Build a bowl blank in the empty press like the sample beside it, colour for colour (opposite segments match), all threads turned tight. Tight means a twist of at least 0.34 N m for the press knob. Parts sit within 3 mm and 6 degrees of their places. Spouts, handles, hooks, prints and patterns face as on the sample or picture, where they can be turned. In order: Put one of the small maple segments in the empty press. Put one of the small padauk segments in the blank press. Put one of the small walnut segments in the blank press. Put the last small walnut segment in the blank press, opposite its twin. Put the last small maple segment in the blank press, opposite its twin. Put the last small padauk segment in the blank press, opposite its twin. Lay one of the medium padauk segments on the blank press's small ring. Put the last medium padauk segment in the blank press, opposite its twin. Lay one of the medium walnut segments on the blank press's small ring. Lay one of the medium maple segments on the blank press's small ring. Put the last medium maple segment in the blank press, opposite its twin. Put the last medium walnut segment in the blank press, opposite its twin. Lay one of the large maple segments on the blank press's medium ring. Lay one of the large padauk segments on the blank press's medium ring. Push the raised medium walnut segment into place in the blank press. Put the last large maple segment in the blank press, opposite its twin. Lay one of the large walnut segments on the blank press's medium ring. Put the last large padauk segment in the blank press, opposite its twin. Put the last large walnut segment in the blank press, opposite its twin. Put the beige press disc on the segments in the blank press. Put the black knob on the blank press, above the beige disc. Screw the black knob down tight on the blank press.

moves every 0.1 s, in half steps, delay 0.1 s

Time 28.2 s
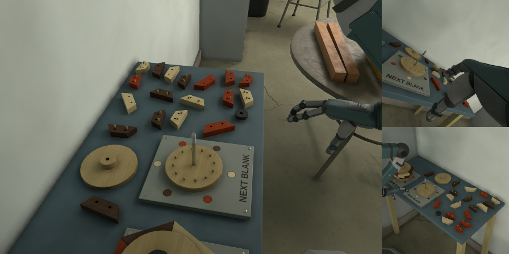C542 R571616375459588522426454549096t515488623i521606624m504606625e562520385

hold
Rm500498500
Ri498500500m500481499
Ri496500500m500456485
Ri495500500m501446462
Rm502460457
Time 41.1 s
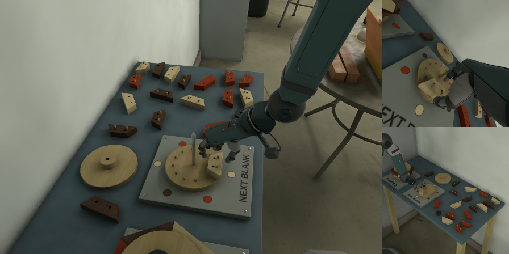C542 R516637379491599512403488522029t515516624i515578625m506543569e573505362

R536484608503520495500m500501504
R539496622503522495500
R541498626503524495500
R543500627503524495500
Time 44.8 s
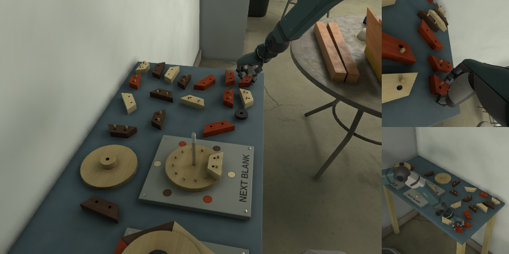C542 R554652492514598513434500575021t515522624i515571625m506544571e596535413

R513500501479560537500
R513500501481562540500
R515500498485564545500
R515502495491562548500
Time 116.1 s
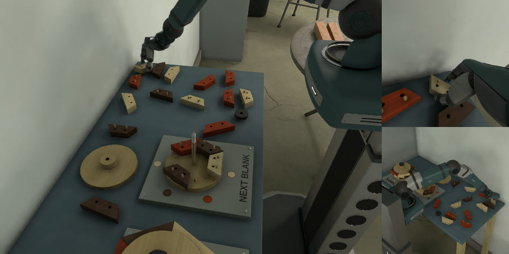C542 R452651517469594483453500588017t515523624i515567625m507543567e534539465

R525450409500490500500m500501498
R528456390500486500500
R528466381500484500500
R527472375498484499500
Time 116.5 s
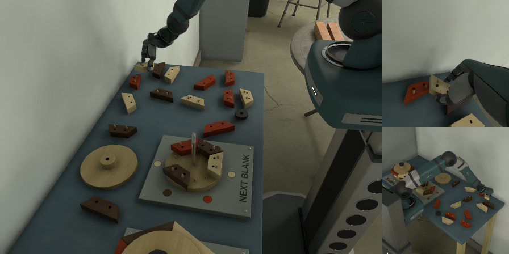C542 R456640500470594482447499585017t515523624i515567625m507544564e537523457

R529478372498482499500m500501499
R529482372498480499500
R529486372498480499500
R528488371498478499500
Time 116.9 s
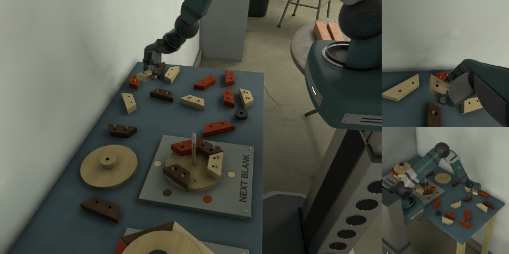C542 R463635474472594478437499577018t515523624i515567625m507545563e539512446

R528490371500478500500
R529492369500476500500
R529494369498474499500
R529496369498474499500
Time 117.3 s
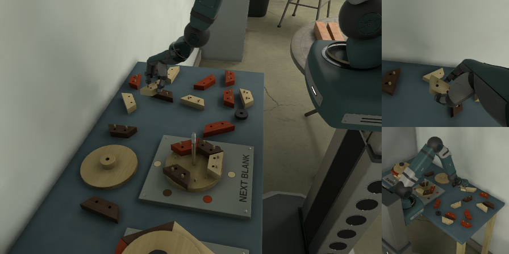C542 R469632449476594475425499567018t515523624i515567625m507545563e540505434

R527498368498474499500
R527500368500472500500
R530502367500470500500
R529504369500470500500
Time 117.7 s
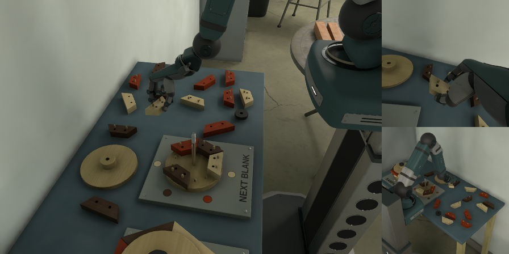C542 R475632422481594471414499551018t515523624i515567625m507545563e541501422

R528506371498470499500
R527508375498472499500
R525512393498474499500
R521514411500480500500
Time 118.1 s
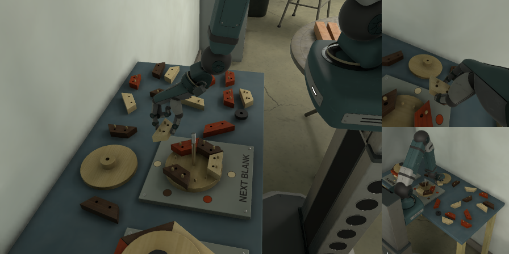C542 R482633397488594468405499533018t515523624i515567625m507545563e541501410

R514516440500486500500
R508514465500492500500
R504508483
hold
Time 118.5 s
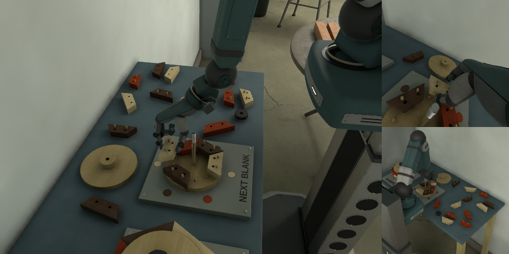C542 R485636385492594467403499522018t515523624i515567625m507545563e540503403

hold
R499500497500500500500
Rt501527492
R500508500502498501500
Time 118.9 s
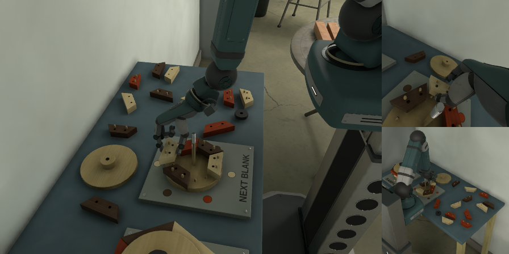C542 R485636383492594466402499521018t515523624i515567625m507545563e540503403

R503516499503496502500
R506518499
R508516498500498500500
R507514500
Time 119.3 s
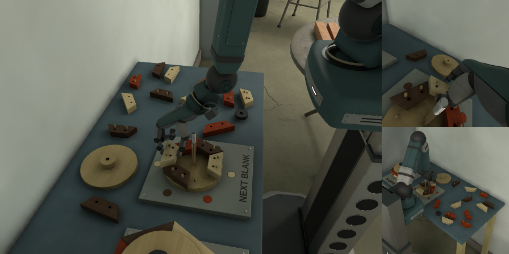C542 R485639383492594468402498519018t514523624i515567625m507545563e538506402

R504512500
R502512501
R500516500
R500520500
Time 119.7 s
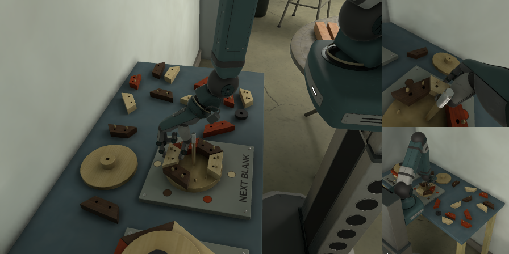C542 R486642383492594468402498519018t514523624i515567625m507545563e536508401

R500526500
R500522500
hold
R500516500
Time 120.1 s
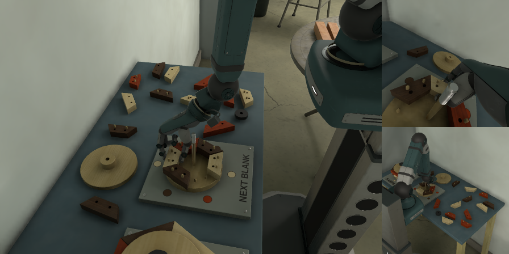C542 R486644383492594467402498519018t515523624i515566625m507545563e535510401

hold
R500514500501500498500t502520495i504480494
R500508500t500507499i501493499
R500500500t500499500i500501500
R500498500t500497500i500503500
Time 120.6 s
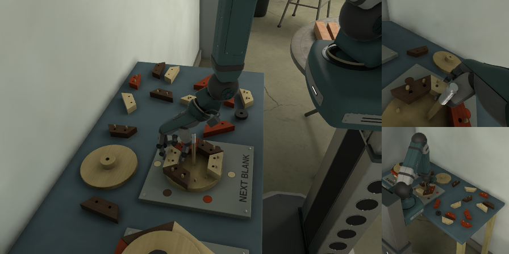C542 R486644383492594467402498519019t515523624i515567626m507545563e535510401

R500496500t500495500i500505500
R500484500t500492500i500510500m500499505
R498470506t500495500i500508500m500498507
R490460527503500502500t500499500i500504500m499498507
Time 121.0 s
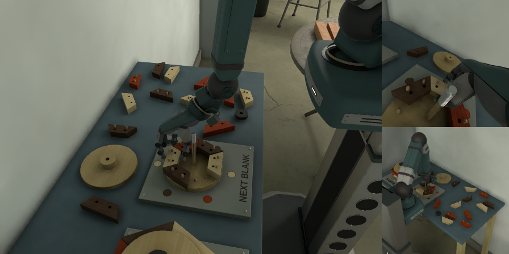C542 R486642383492594468402499519027t515517624i515573626m507545564e536508401

R480458554510502504500m499500506
R466470587516502505500
R455486611522504507500m500500503
R449496624525504506500
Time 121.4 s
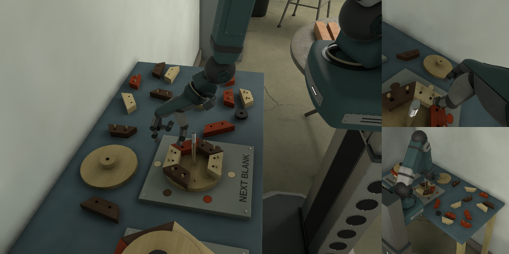C542 R482635393490596474402495520030t515516624i515578626m506544573e540502408

R451500630526502504500m500500501
R450500631526502504500
R450502631526502504500
R451504630527500503500
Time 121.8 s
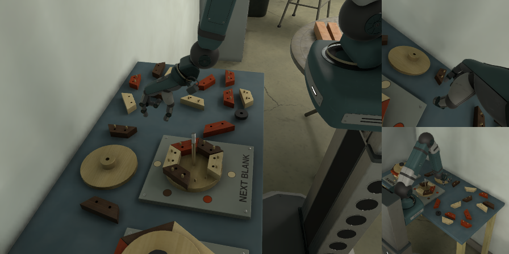C542 R472634420486599491403488520030t515516624i515578626m506543574e538504420

R450504631528498501500t500499500i500501500
R452508631527498498500
R451508630527496498500
R451510630527496498500
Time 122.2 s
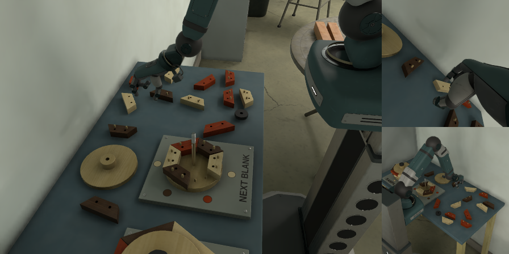C542 R462635446486599509403484516031t515515624i515578626m506544574e536509431

R452512628527494498500
R454516625525494497500
R455520619525494497500
R461522603521494497500
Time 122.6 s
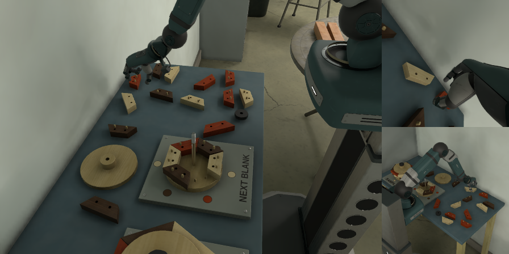C542 R451638473487595527402484510031t515515624i515578626m506544574e532518442

R468524579517494496500
R479522551511496498500
R490518527507498500500
R497512512
